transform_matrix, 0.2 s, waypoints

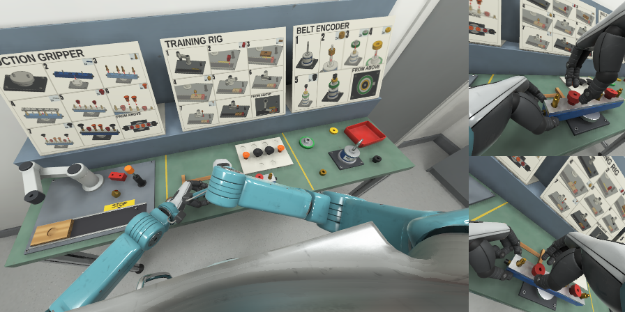R 368 -45 100, 0 0 -100, 98 -19 0, 33, tips 14 23 124, 22 71 125, 4 71 126. L 367 4 45, 0 -79 -62, -100 -1 0, 17, tips 15 -25 124, 14 -69 125, 6 -45 63. Base. Head -14 54. Camera 106 -18 616, 56 -14 -81, -25 -97 0
right matrix: 0.189 0.982 0.001 0.368 0.982 -0.189 0.001 -0.045 0.001 0.001 -1.000 0.100; gripper: 0.033; thumb: 0.014 0.023 0.124; index: 0.022 0.071 0.125; middle: 0.004 0.071 0.126
left matrix: 0.007 -1.000 0.003 0.367 -0.616 -0.006 -0.788 0.004 0.788 0.004 -0.616 0.045; gripper: 0.017; thumb: 0.015 -0.025 0.124; index: 0.014 -0.069 0.125; middle: 0.006 -0.045 0.063
base: 0.000 0.000 0.000
head: -0.250 0.950

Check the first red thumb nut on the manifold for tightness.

right matrix: 0.068 0.998 0.001 0.367 0.998 -0.068 0.001 -0.068 0.001 0.001 -1.000 0.110; thumb: 0.014 0.022 0.125
left matrix: 0.007 -1.000 0.002 0.367 -0.616 -0.006 -0.788 0.004 0.788 0.004 -0.616 0.045; gripper: 0.002; thumb: 0.019 -0.061 0.110; index: 0.021 -0.033 0.109
